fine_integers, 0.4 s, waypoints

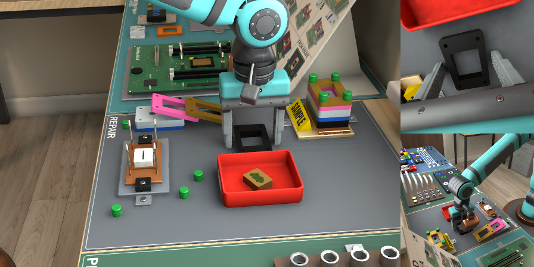R 663 388 14, 0 0 -100, -91 -41 0, 74. Camera 851 -328 506, -31 78 -55, 94 35 -3
66340,38761,1407,26391,-17036,37,7384

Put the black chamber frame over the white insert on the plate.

66376,38708,1476,26322,-17083,24,4725
